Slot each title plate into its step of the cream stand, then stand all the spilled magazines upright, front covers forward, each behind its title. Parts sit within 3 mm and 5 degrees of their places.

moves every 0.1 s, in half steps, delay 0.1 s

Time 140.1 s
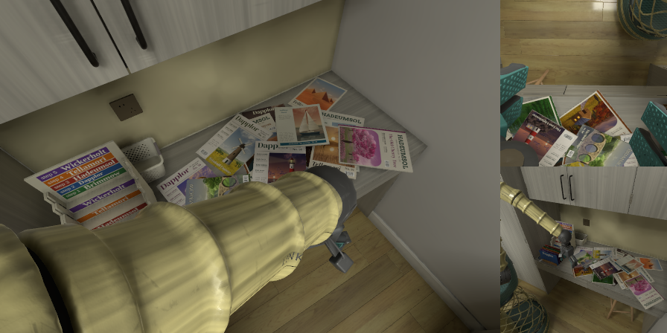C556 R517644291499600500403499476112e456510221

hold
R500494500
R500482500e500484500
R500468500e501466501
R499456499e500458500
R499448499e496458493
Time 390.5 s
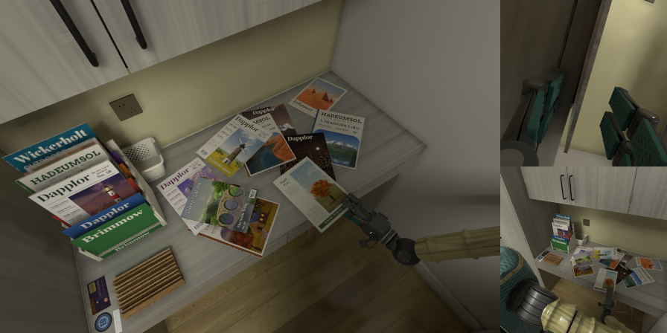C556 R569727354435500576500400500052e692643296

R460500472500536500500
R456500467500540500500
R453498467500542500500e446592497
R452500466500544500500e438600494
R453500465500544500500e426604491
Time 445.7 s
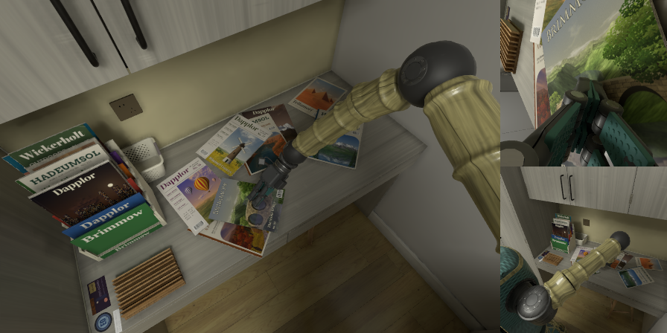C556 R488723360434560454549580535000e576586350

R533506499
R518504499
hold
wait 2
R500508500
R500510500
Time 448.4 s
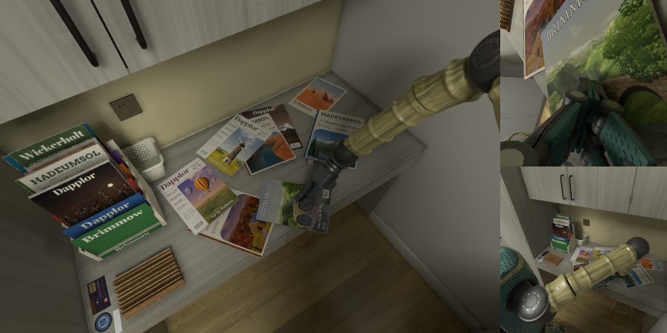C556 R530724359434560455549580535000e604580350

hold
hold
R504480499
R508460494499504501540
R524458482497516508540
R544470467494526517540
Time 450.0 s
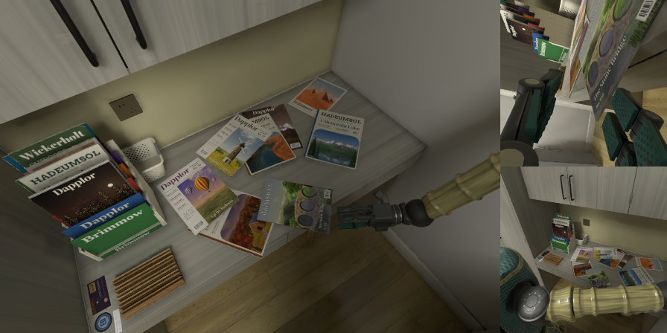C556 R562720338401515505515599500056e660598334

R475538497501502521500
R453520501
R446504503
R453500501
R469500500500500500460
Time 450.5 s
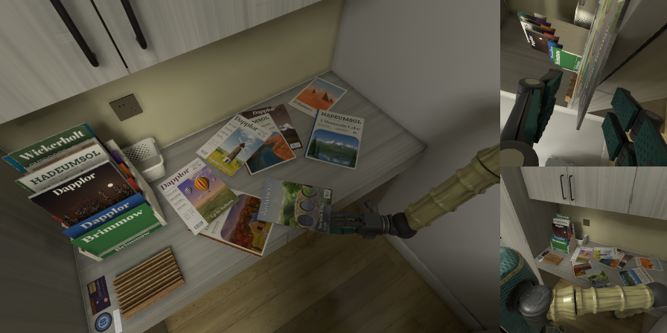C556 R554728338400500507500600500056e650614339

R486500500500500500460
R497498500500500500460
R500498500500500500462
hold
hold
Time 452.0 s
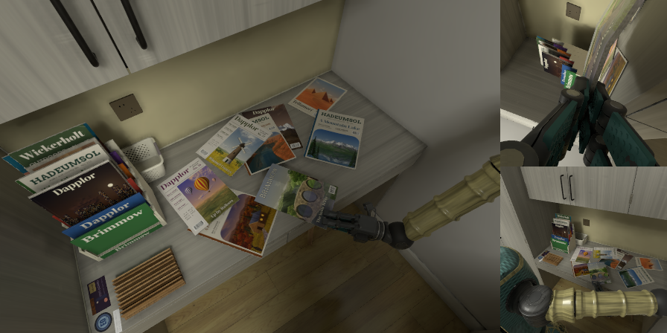C556 R546713336405490529492599509003e658613334

R472502483500548500500
R470504487500546500500
R470504490499546501500
R467506496499548501500
R466506500500548500500
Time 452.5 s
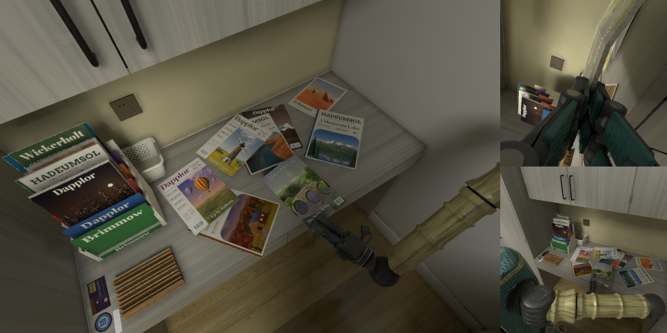C556 R539714332428491569497599510003e653630334

R465508501500544500500
R470516501497538500500
R477524500494530500500
R484534499492520500500
R493542499492510500500
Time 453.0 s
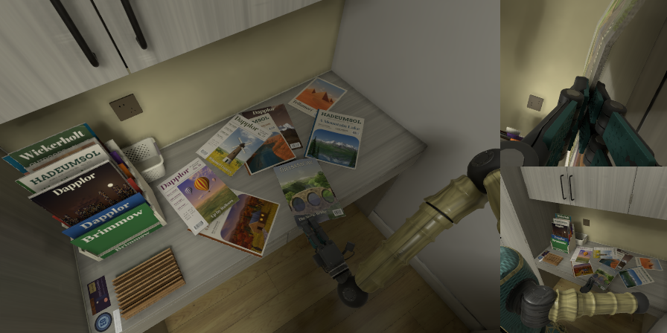C556 R532719333457495590501600506003e637649335

R496542499493502501500
R499534499493500501500
R500520500
hold
R499498499
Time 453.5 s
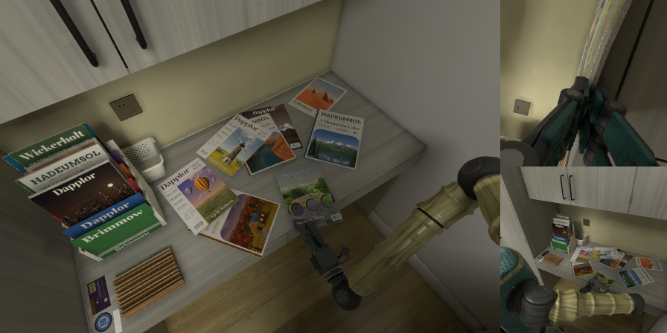C556 R531727333460500592500600500003e634654334

hold
R499500499501500499540
R500500500501500499540
R500498500501500501540
R500498500501500501534
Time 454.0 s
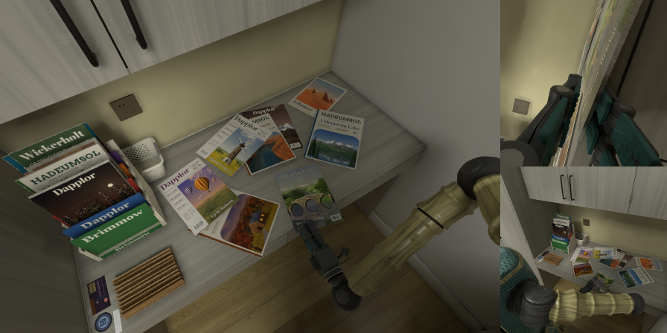C556 R531727333460500592500600500030e634655334

hold
hold
R500500500500498500500
R506500503500492500500e511480506
R516500507500482500500
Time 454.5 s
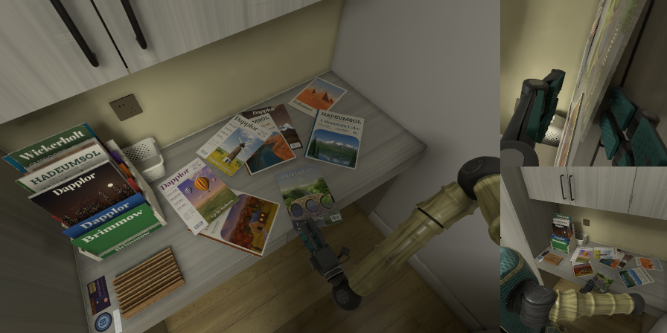C556 R531727333458500591500600500051e634654334

R527500513500472500500
R534500517500462500500
R538500518499458499500
R541500518500456497500
R542500517501454499500
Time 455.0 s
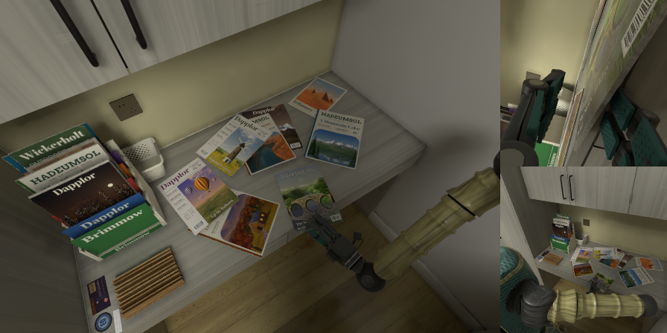C556 R539727337433500574500600500051e647640334

R542500517500454500500
R542500520499454499500
R542500520499456499500
R542500520501456499500e511448503
R541500518501456499500
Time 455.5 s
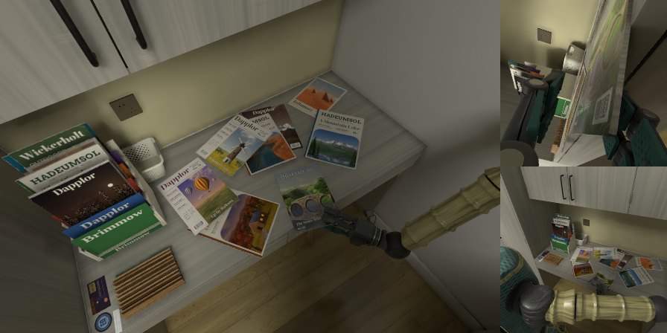C556 R551727342408500540500600500051e660623332

R537500517499458499500
R531500514499464499500
R521500510500474500500
R514500506500484500460
R507498501500492500460
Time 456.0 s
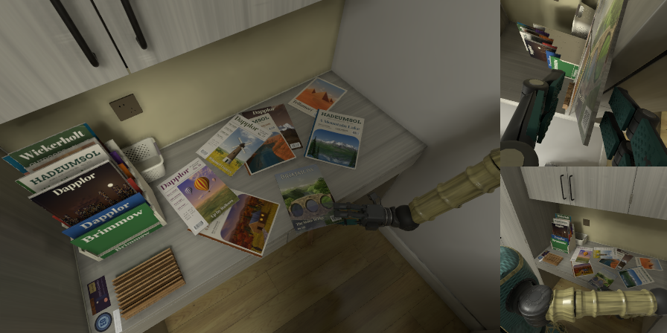C556 R560727346400500509500600500051e657614335

R501498501500496500460
R500500500500500500467
hold
R499498499
hold
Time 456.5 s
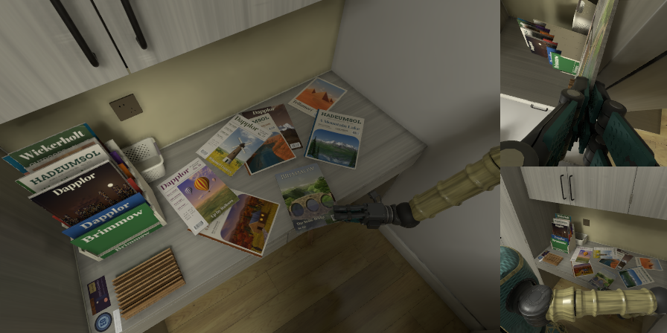C556 R561727346400501507501600500003e657613335

hold
hold
R499476499506500506500
R499452499508500511500
R497438497508504514500
R494436492510510516500
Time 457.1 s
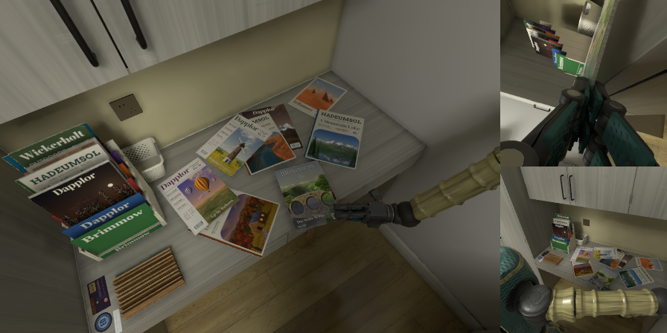C556 R560722346400497507497600503003e659611334

R489456483508524511500
R483480477506536506500
R483494472501542501500
R480498472501546501500
R479500473501546501500
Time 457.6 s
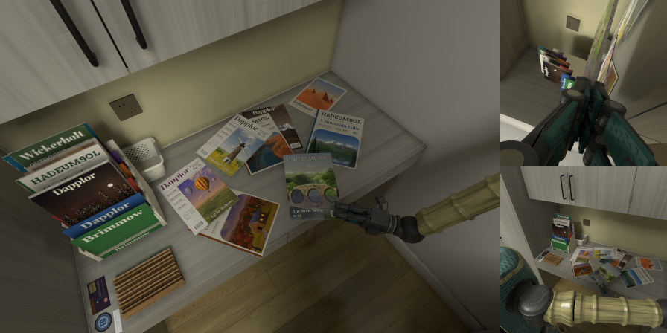C556 R557713342406489532492599510003e670614327

R479502476499546501500
R476504482499546501500
R475504486500546500500
R473506490500546500500
R472506494499544501500
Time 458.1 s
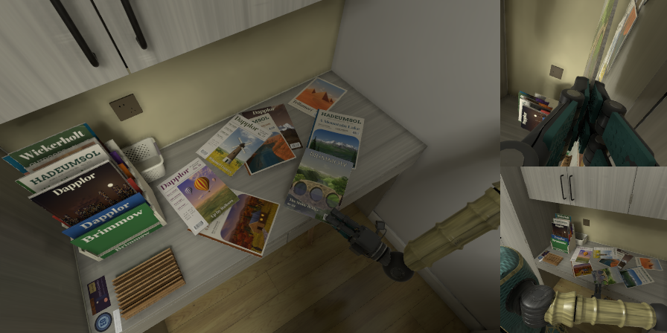C556 R552713337430490570497599511003e664628328

R470506496499544501500
R472508497497544500500
R476516499497536500500
R479526499496528501500e456560499
R487536499493518501500e482556484
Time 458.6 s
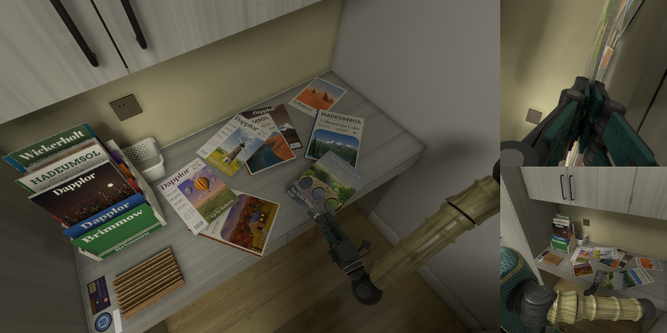C556 R545716336464493593501600508003e647647332

R494542497493508501500e496540484
R499538499493502501500
R499532499493500501500
R497518500
hold
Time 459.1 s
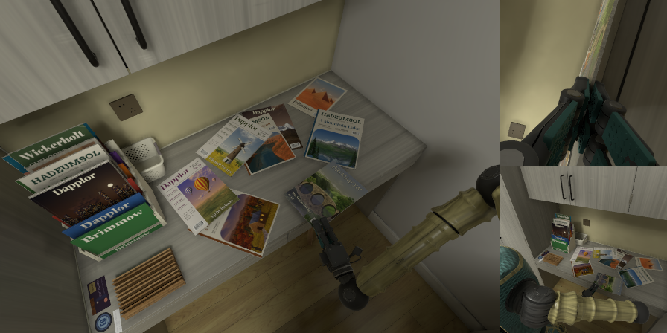C556 R543726336472500596500600500003e644656329

hold
hold
R500500500501500501540
R500500500501500501540
R500498500501500499540
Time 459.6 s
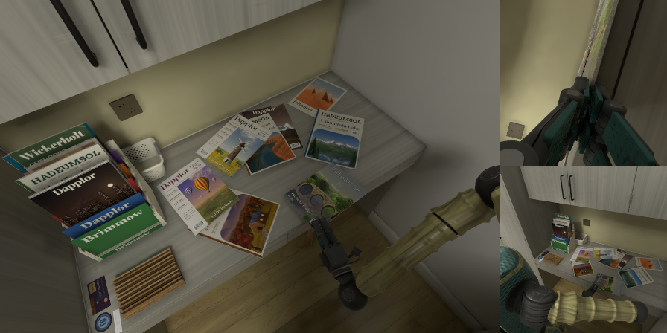C556 R543727336472500596499600500009e644657329

R500498500501500499533
hold
hold
R510500504500496500500
R528500517500490500500
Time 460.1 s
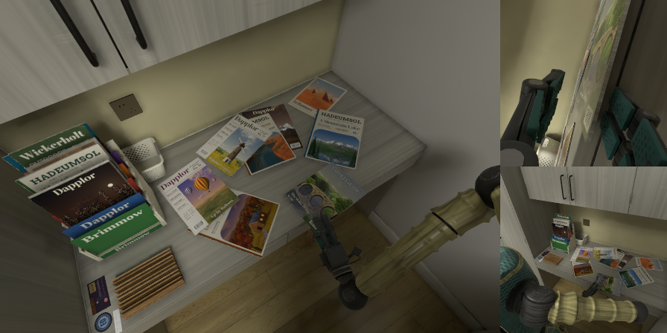C556 R543727336472499596500600501052e644657329

R548500531500486500500
R564500541500480500500
R569500547499478499500
R574498548499476499500
R574498548500476500500
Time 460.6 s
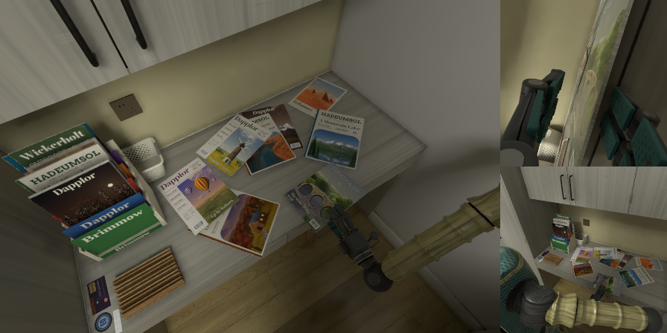C556 R559727346456499590499600500052e660643326

R575500547501476499500
R572500547500478497500
R571500545499478499500
R558500538500482500500
R542500528500486500500
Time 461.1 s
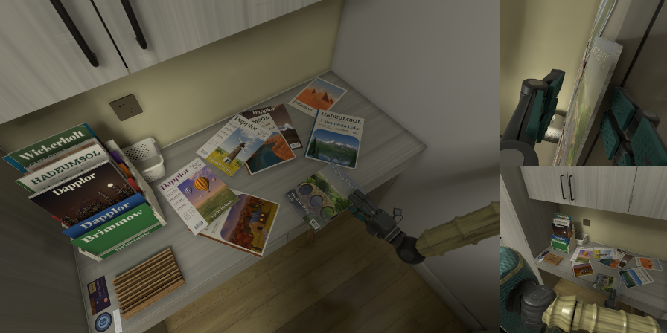C556 R579727359438500579500600500052e679627317

R523498517
hold
R500498500500500500500
R499498499500500500460
R500500500500500500460
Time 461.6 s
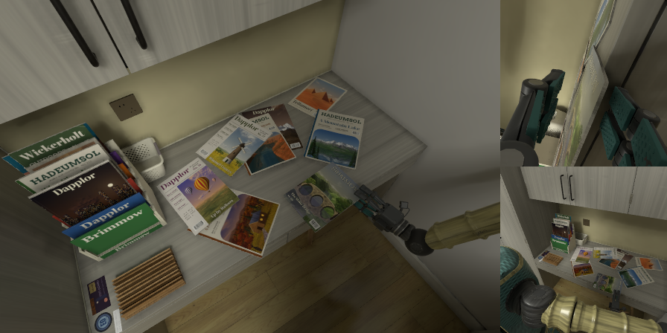C556 R583727362434499575500600500052e683624314

R500500500500500500460
R499500499500500500469
hold
hold
hold
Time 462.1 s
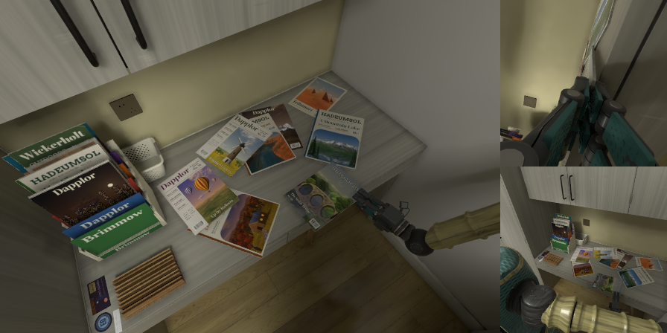C556 R583727362434500575500600500003e683624314

R499498499500500500500
hold
hold
R497482506506496494500
R494462514511492486500
R493442521518488479500
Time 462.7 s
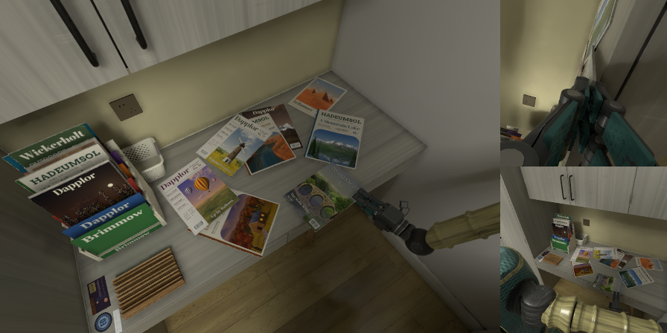C556 R583726363434500575502600502002e683623313

R490428527523486475500
R486418528528484472500
R482414527531482469500
R477416520533480470500
R473418513534482472500
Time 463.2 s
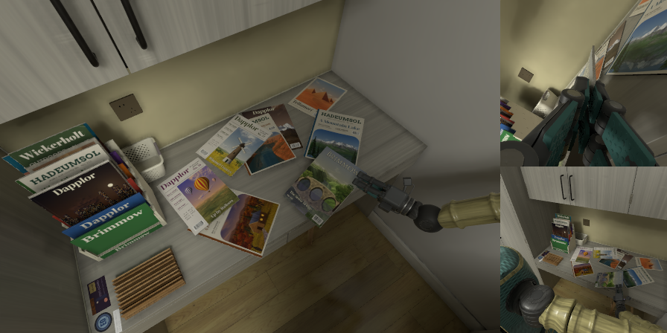C556 R579707370424504565527593526002e694612303

R466422506535482473500
R463426500535482473500
R462430493537482475500
R462432484538482476500
R456426482538480479500
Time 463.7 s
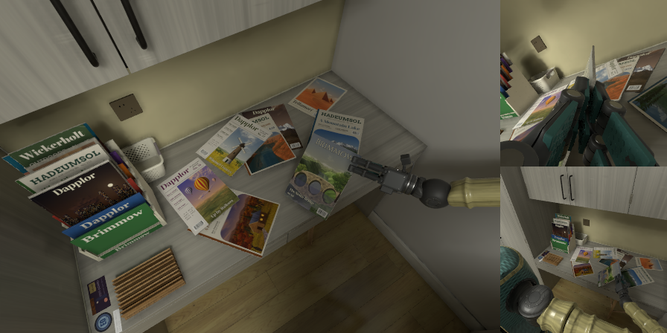C556 R570686371415508552543568559002e702608294

R456418484538480479500
R455408489535482482500
R452400494533484487500
R438408497525484492500
R419424499518484496500
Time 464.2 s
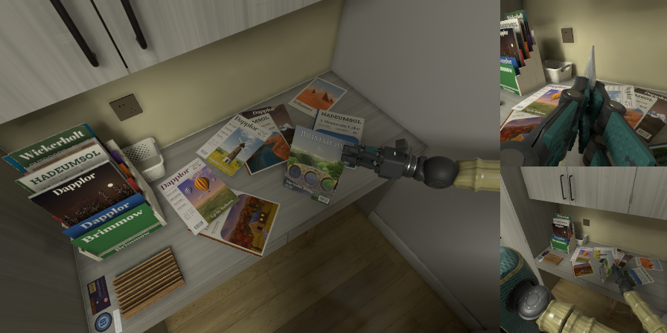C556 R558663367409510540541535584002e705606289

R400454501506482506500
R384482503493482513500
R378500506487482516500
R380506504484482516500e402498603
R380502504487480513500e398506593
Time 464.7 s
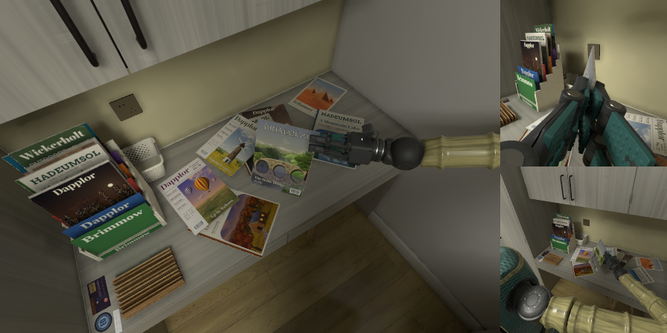C556 R531653368403503524524534591002e687600312

R381496506492480511500e392494588
R380486507497476508500
R380480507504474507500
R383470507510470504500
R387462508516468504500
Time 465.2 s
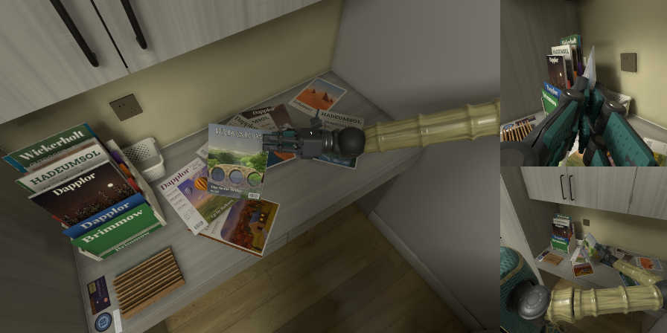C556 R498651370400495502500540592002e656596336

R390456508521468501500
R390452508524468501500
R393448508525468500500
R398448508528468500500
R409450508527470499500
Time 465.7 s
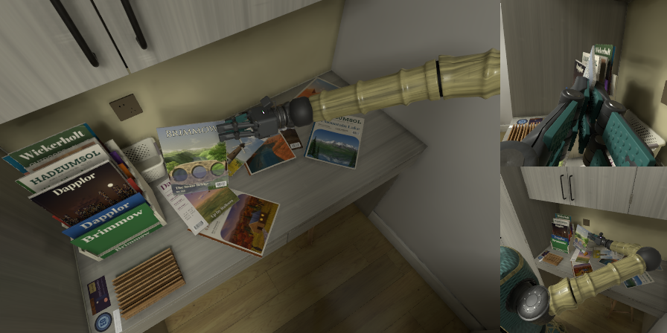C556 R467639372405497469469521593002e618582348

R422460507523474500500
R442468504516482501500
R463480503510490501500
R484490501504496501500
R497496500
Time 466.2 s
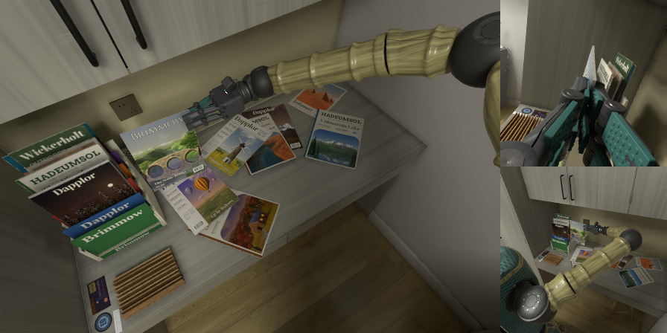C556 R449629374414506449449504586002e592574349

hold
hold
R487500493499496501500
R472500486499492501500
R462502479
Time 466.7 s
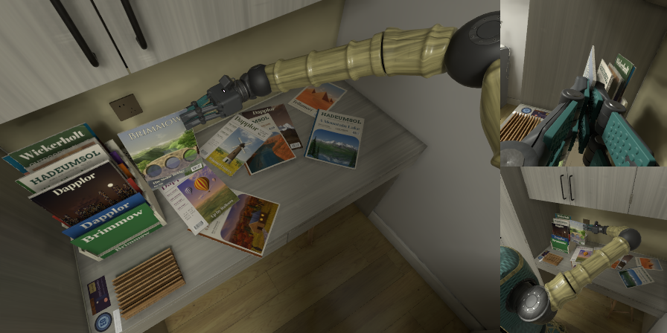C556 R447629374415505448448504585002e590574349

R459500476
R460496475
R460498475
R456500473
R452500472499500501500
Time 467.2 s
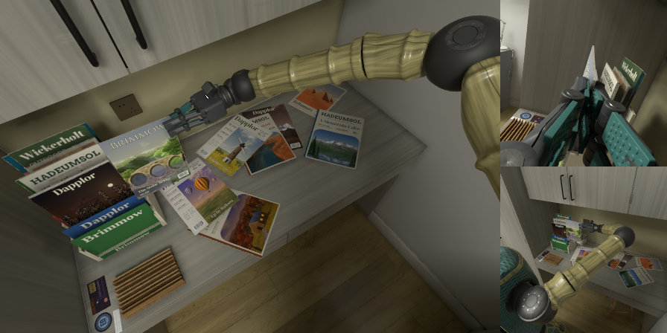C556 R435629367416505446446504584002e580575349

R448500467
R442502462499500504500
R436502462
R434502459
R431498456499500501500
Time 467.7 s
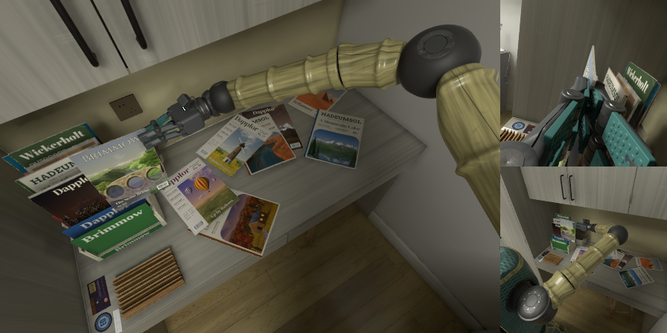C556 R421630359416504445446504584002e570578348

R429496455497500503500
R434498459
R441500463
R453498470
R467496479
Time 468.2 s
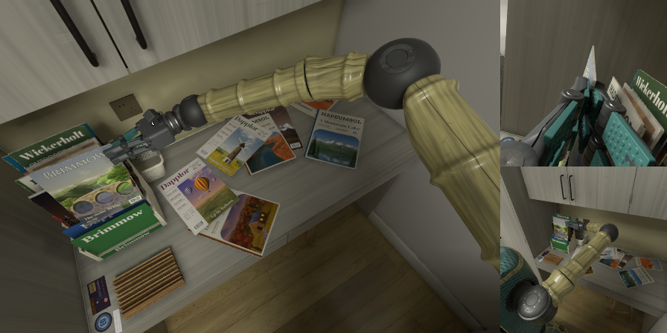C556 R403630348416502445445504584002e556581345

R484498490
R496500496500500503500
hold
R500498500499500501500
R500500500
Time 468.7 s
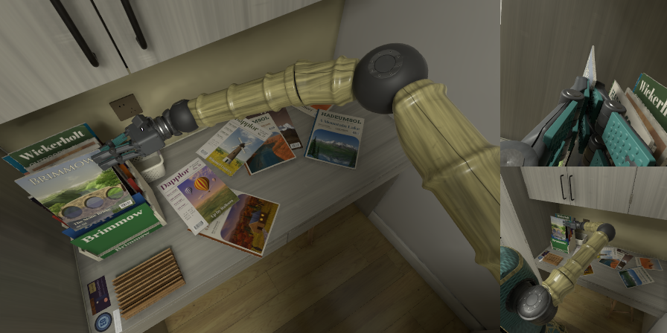C556 R398630345416502445445504584002e552582344

R499516501
R496534504500502500500
R497546503
R500548500
R501548499
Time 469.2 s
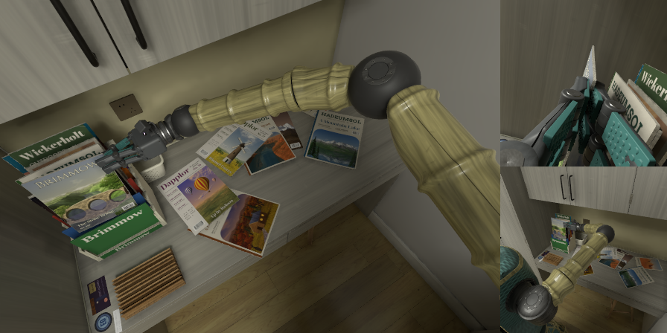C556 R398636345416502446446504584002e551586344

R501548499
R500546497
R500546497
R500544497
R500542497
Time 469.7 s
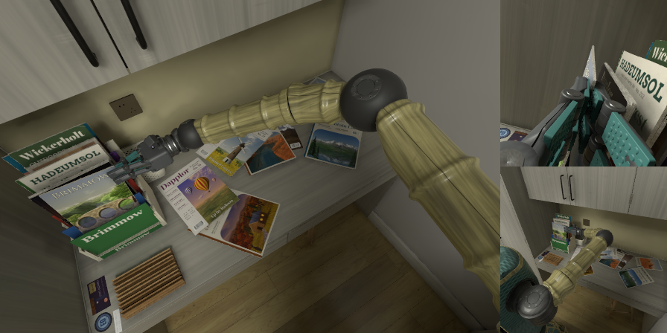C556 R398650345416502446446504584002e549595344

R497542494500500497500
R493542493
R492536492503500497500
R494528494
R497514497
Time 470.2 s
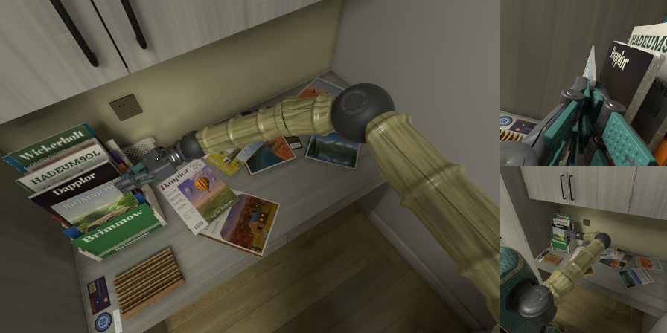C556 R397661344416504446446504584002e546601343

hold
hold
R500500497
R500504497
R501508499
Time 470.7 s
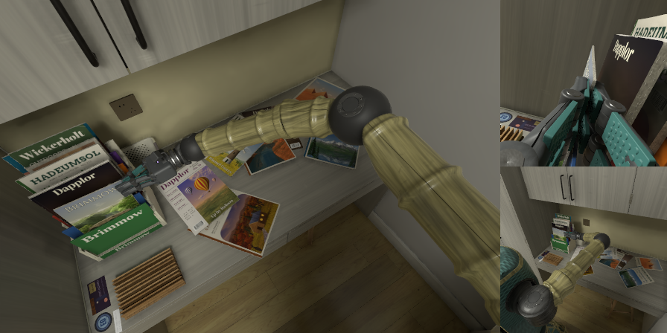C556 R396664343416505446446504584002e545602343

R500510500
R500510500
R499510499
R500510500
R500510500
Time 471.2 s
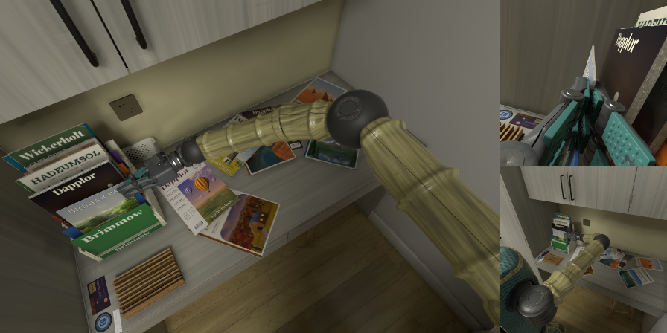C556 R396667343416505446446504584002e545604343

R500510500
R501498499
hold
hold
hold
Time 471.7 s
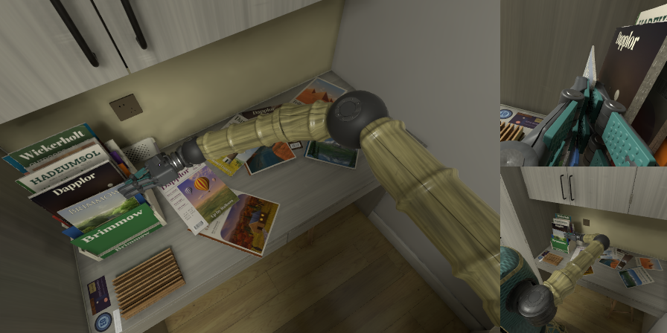C556 R397667343416505446446504584002e545605343

hold
hold
R499500499499500499515
hold
R500500500500500500500
hold
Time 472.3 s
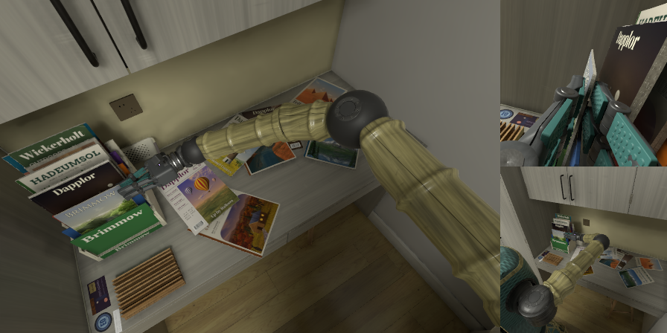C556 R396667343416505446446505584018e544604343

R507500504501500499500
R521500513504500493500
R538500524507500487537
R552500533510500484500
R558500535511500483500
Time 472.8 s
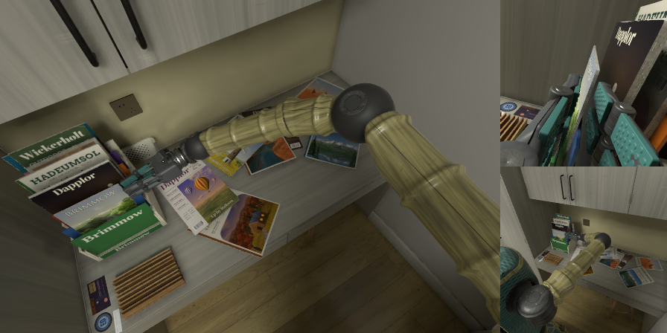C556 R401667346416511446447505584018e547600344

R557500534510498482500
R547500530508498483500
R534500523507500487500
R521500513506500492500
hold
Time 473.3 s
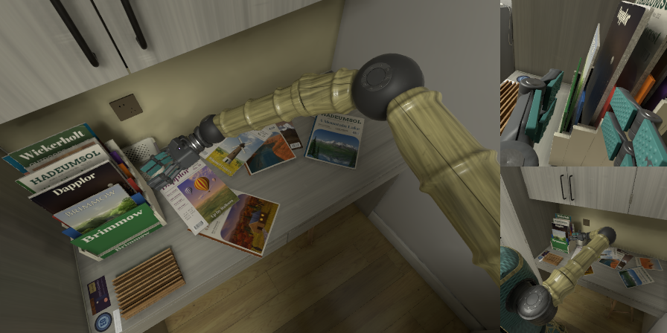C556 R414667355419527448447505585055e554586345

hold
hold
hold
R518500513497504494460
R541502530493510487460
